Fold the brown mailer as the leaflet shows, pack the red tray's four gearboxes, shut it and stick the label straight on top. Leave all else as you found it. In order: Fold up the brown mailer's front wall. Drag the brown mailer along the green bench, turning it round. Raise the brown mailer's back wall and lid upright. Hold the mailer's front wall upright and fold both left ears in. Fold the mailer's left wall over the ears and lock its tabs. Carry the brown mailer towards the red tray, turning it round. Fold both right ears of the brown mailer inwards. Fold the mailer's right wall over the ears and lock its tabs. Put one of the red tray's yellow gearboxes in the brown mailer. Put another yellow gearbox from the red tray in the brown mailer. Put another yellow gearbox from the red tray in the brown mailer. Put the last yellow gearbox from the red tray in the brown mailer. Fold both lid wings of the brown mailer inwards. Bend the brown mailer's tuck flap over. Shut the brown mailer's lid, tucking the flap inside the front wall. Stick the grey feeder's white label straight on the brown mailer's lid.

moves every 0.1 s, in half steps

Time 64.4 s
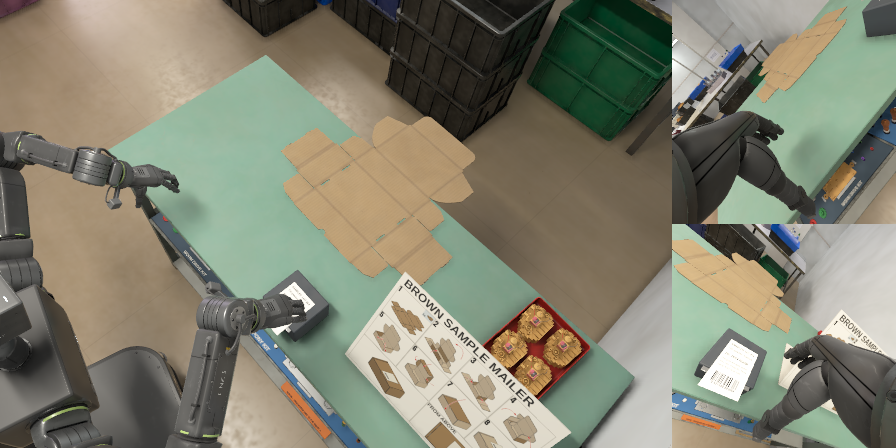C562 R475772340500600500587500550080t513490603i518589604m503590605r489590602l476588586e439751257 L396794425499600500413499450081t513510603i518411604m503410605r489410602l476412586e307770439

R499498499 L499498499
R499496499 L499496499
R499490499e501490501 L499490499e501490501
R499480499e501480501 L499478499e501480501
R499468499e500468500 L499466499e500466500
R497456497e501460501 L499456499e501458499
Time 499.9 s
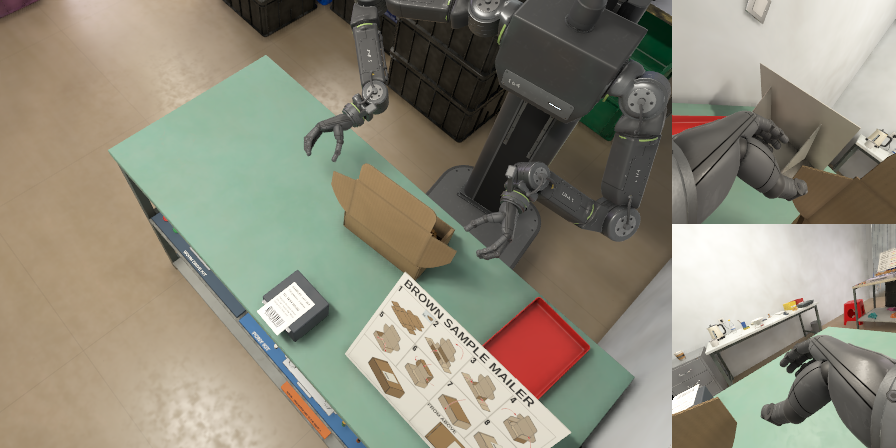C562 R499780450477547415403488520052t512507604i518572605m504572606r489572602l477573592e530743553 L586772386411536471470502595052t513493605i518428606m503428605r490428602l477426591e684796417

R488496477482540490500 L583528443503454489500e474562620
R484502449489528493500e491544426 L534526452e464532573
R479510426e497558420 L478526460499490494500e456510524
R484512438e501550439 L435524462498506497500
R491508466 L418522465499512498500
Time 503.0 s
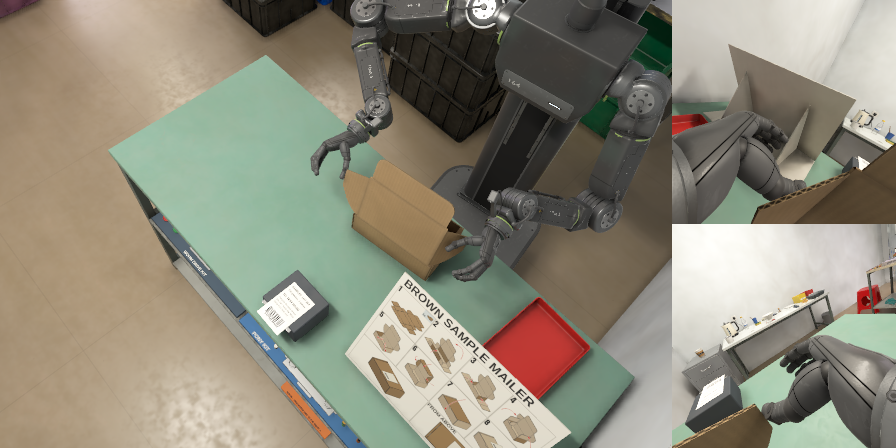C562 R505782437487541410401493511051t513508604i518572605m504572606r489572602l477573592e531755547 L575782378410542486489508599052t513493604i518428606m503428605r490428602l477426591e678799424

R541500491503454505500 L486500520498528497500t500501500
R543500486504454502500t500496500 L485498521498530497500
R538498477504452502500 L482498520498532497500
R534498470505452504500 L478498518496534498500
R532498464503452505500t501496500 L470498520496540498500t500501500
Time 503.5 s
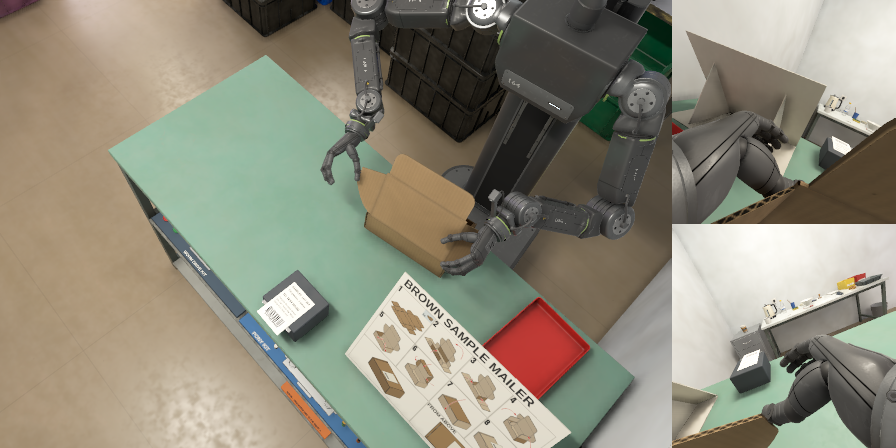C562 R513783433518544412404490475052t511507605i518572605m504572606r489572602l477573592e531752550 L570783383411545507512510599052t513493604i518428606m503428605r490428602l477426591e681795416

R533498462503452505500 L464498522496544498500t500501501
R533496462503452505500 L461498524498546497500
R529496464505452504500t500502500i500498500m500498500r500498500l500498500 L461498524498548497500t500497500i500501499m500502500r500502500l500503500
R529496466503452505500t500503500m500499500 L463498524495548496500t500496500i500500499m500501500
R529496466502452503500t500509500i500495500m500498499r500495500l500496500 L465498523495548496500t500491500i500503500m500502500r500505500l500505500
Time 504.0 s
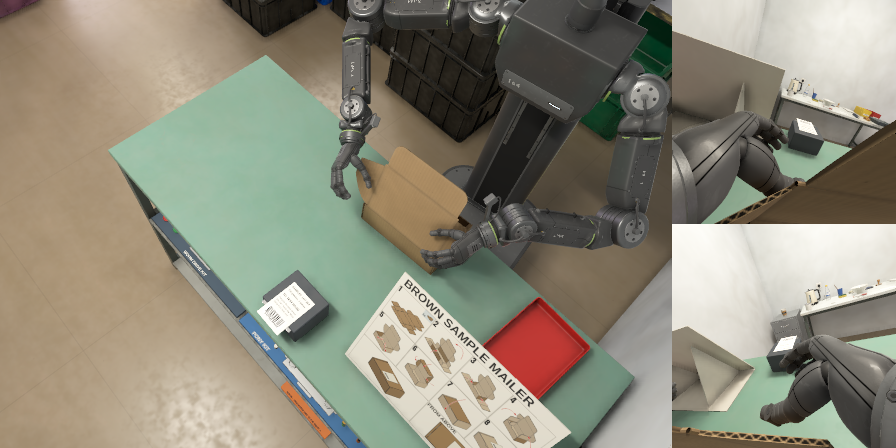C562 R521783425547547425419488442051t513507605i518570605m504570605r489570602l477571592e528747544 L561783389420548536546511588048t513490605i518429605m503429605r490430602l477429591e681784404

R527496467502454503500t500504500m500496500 L467498522495548496500t501486499i500507500m500505500
R525496468505458504500t500504500i500495500m500495500r500495500l500496500 L467498520498544497500t501487498i500508500r500505500l500504500e474414441
R522496470505468504500t500504500i500496500m500495500r500496500l500496500 L470496516499532498500t501486497i500510499m500507499r500504500l500504500e469428456
R519496473504480502500i500495500m500495500r500495500l500496500 L472496512497520499500t500491498m500507499r500506500l500505500e468452475
R514496480501490502500t500504500i500496500m500495500l500496500 L480496510t500491498i500507499m500507499r500504500
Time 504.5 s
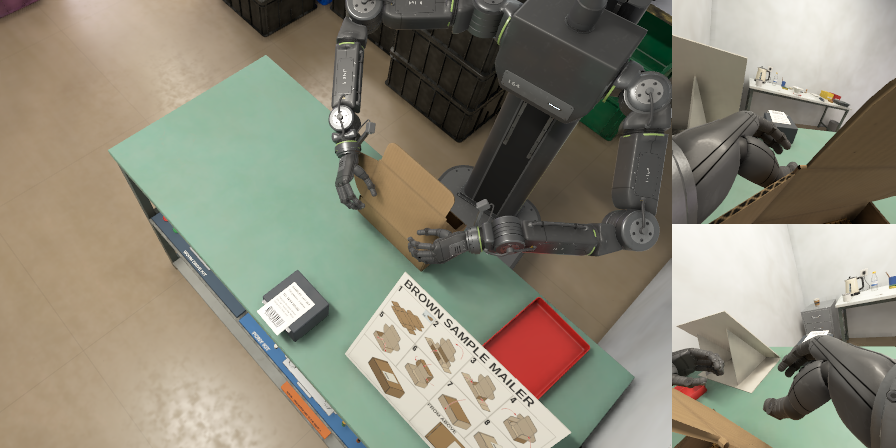C562 R526782418563550440437488423036t513514605i518562605m504563605r489563602l477565592e525737531 L555783393432550554567511573019t514471602i518441604m503439604r490438602l477436591e676769393

R509496488t500504500i500495500m499495500r500495500l500496500 L486498508t500496500m500505500r500505500l500505500
R508498493500502500500t500504500m499496500l500496500 L492498507500500500500t500494499i500506500m500505500
R507498496t500505500i500496500m500495500r500495500l500496500 L494498506500498500500t500498500i500503500m500504500r500505500l500505500
R507500496500504500500t500505500i500496500l500496500 L496498505t500495498i500505499m500505499
R507500496t500505500i500496500m500495500r500495500l500496500 L494500506501496502500t500498500m500504500r500505500l500504500
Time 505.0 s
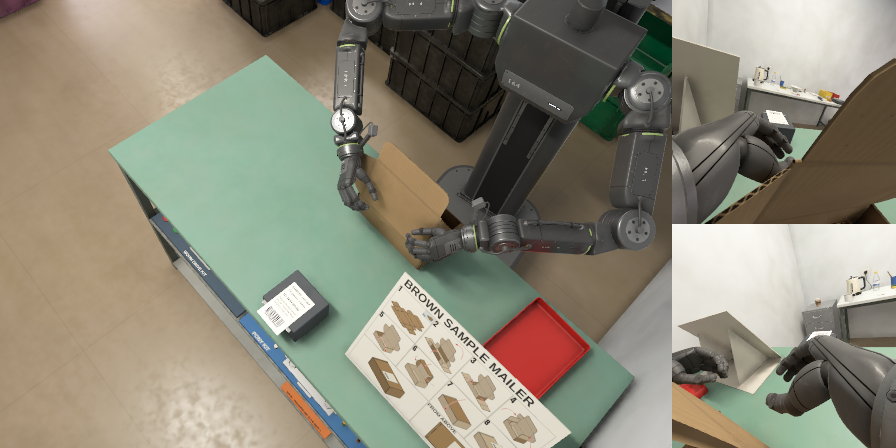C562 R527782416563550440436488424023t513520605i518556605m504556605r489556602l477559592e524737529 L553782394433551554567511573005t514464601i518448604m503446604r490444602l477442591e673769393

R506498494t500505500i500496500r500497500l500496500 L494500506t500496499i499504499m500503500
R506498494500502500500t500503499i500499500m500499500r500496500l500495500 L494500506t500499500i500502500r500504500l500505500
R506498494t500508498i500496499m500498499 L496500505t500496499i500503500m500503500
R507498496500502500500t499504500i500497500m500497500 L496500505500498500500t500495499i500503500
R505498497t500503500i500498500m500499500 L498498504t500495498i500504499m500503499
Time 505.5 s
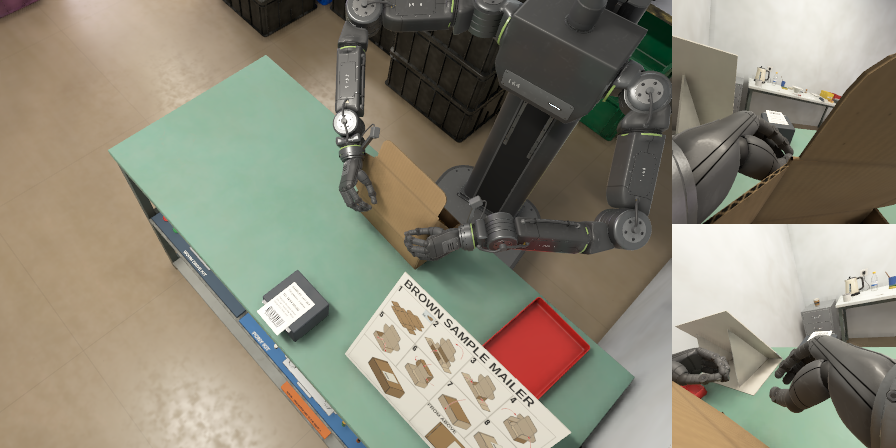C562 R528782415562550439436488424011t513528604i518551605m503552605r489552602l477553592e524738529 L551782395432550553566511574000t514460600i518452604m503450604r490448602l477447591e672770394

Rt501508498i500496499m500497499 Lt500495498i500504499m500503499
Rt500499500i500501500m500499500 Lt500503501i500501500m500501500
Rt500504499i500498500m500498500r500495500l499495500 L501498502t499508503i500498501m500498501r500505500l500504500
Rt499497502i500501501r500497500l499498500 Lm500498501r500506500l500505500
Rt500501501i500497500m500496500r500494500l500494500 Lt500499500i500502499m500501500
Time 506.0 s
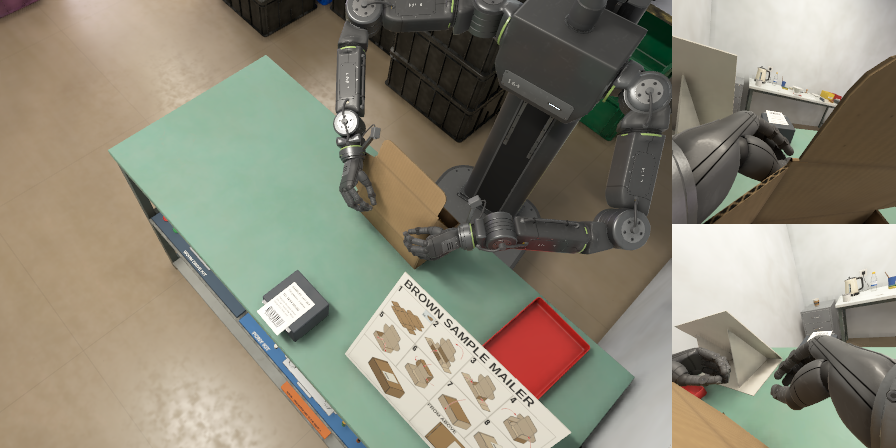C562 R528782415562550439435488425007t513530604i518550605m503550605r489548602l477550592e525738528 L551782395432550553566511574003t513466602i518450604m503450604r490453602l477451591e671770395

Rt500501501i500496500m500496500r500494500l500494500 Lt501491496i499506498m500503499
Rt500504500i500496500m500496500 Lt502489496i499506498m500503499
Rt500504500i500496500m500496500 Lt501492497
Rt500505500i500496500m500496500 Lt499509504i501497502m500499502r500502500l500501500
Rt500502500i500498500m501500500 Lt499506504i501500502m500501502r500504500l500504500
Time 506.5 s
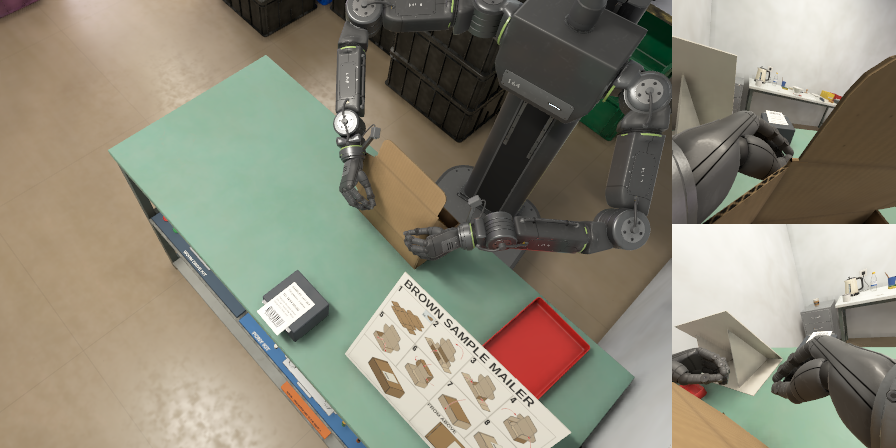C562 R528782415562550439435488425000t513534605i518545605m503544605r489543602l477544592e525738529 L551782395432550553566511574000t513461601i517452604m503453604r490455602l477453591e671770395

Rt501508497i499496498m500498499 Lt500504503i500502501m500502501
Rt501515494i499492497m500496499 Lt500498501i500505500m500505500
Rt502518492i499490496m500495498 Li500506500m500505500
Rt501508497i500494498m500498499 Lt501494498i500504499m500501500
Rt501501500i500497499m501500500 Lt502486495i499508497m500503498
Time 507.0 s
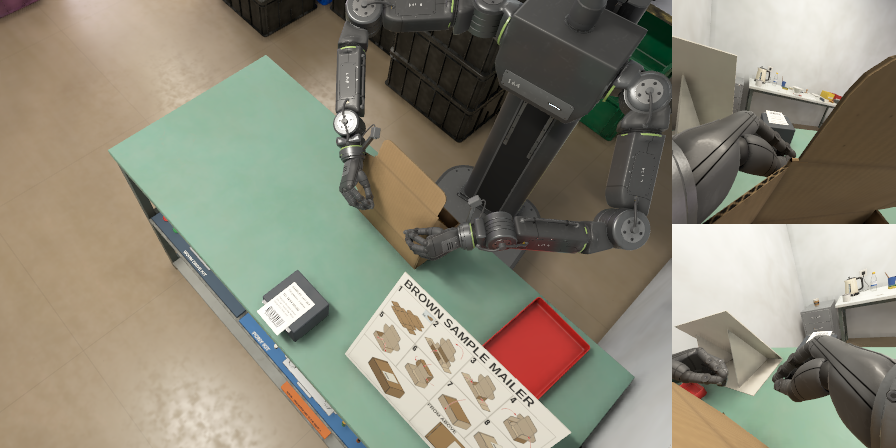C562 R528782415562550439435488425000t512538603i518544605m503543605r489543602l477544592e525738528 L551782395432550553566511574000t512464604i518456606m503457605r490458602l477456591e671770395

Ri500498499m501500500 Lt502483494i499510496m500504498
Rm500499500 Lt501490497i500505498m500503499
Rt500502499 Lt502497499i500501499m500501500
Lt501499499i500499500
Lt501499499
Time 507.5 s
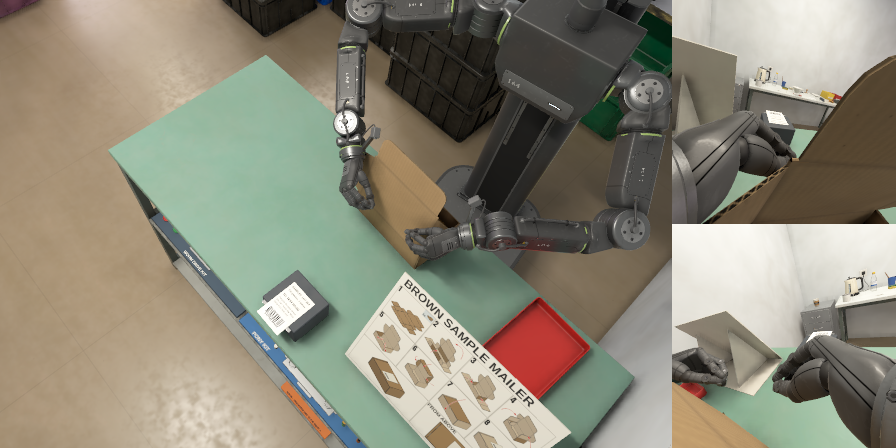C562 R528782415562550439435488425000t512536604i518545605m503542605r489543602l477544592e525738528 L551782395432550553566511574000t511465605i518458605m503458605r490458602l477456591e671770395

Lt501497499i501500500
Lt501495499i500501500m501502500
Rt501503499i499497499
Lt501497499i500500499m500501500
hold
hold
